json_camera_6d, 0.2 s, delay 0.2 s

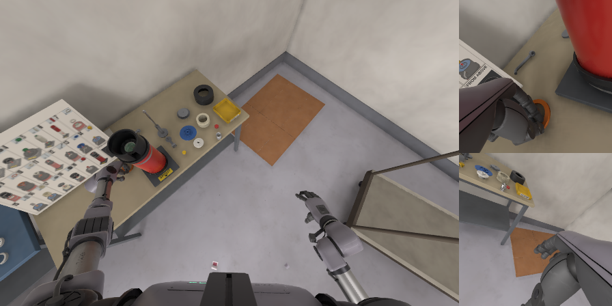R 341 253 708, 0 34 94, -13 -93 34, 96, tips 15 -12 123, 26 105 124, 5 106 125, -16 106 122, -40 102 103. L -620 107 928, 0 34 94, 23 91 -33, 0, tips 15 -42 124, 21 -56 126, 5 -54 125, -11 -41 61, -27 -38 56. Base. Camera 924, 0 -35 -94
{"right": {"position": [0.341, 0.253, 0.708], "rotation": [-0.991, 0.123, -0.046, -0.131, -0.931, 0.342], "gripper": 0.096, "thumb": [0.015, -0.012, 0.123], "index": [0.026, 0.105, 0.124], "middle": [0.005, 0.106, 0.125], "ring": [-0.016, 0.106, 0.122], "little": [-0.040, 0.102, 0.103]}, "left": {"position": [-0.620, 0.107, 0.928], "rotation": [0.974, -0.213, 0.081, 0.228, 0.915, -0.334], "gripper": 0.000, "thumb": [0.015, -0.042, 0.124], "index": [0.021, -0.056, 0.126], "middle": [0.005, -0.054, 0.125], "ring": [-0.011, -0.041, 0.061], "little": [-0.027, -0.038, 0.056]}, "base": [0.000, 0.000, 0.000]}

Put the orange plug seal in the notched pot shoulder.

{"right": {"position": [0.341, 0.253, 0.708], "rotation": [-0.991, 0.123, -0.046, -0.131, -0.931, 0.342], "gripper": 0.096, "thumb": [0.015, -0.012, 0.123], "index": [0.026, 0.105, 0.124], "middle": [0.005, 0.106, 0.125], "ring": [-0.016, 0.106, 0.122], "little": [-0.040, 0.102, 0.103]}, "left": {"position": [-0.620, 0.107, 0.924], "rotation": [0.974, -0.213, 0.081, 0.228, 0.914, -0.334], "gripper": 0.000, "thumb": [0.016, -0.055, 0.119], "index": [0.021, -0.049, 0.123], "middle": [0.005, -0.047, 0.122], "ring": [-0.012, -0.042, 0.059], "little": [-0.027, -0.039, 0.054]}, "base": [0.000, 0.000, 0.000]}
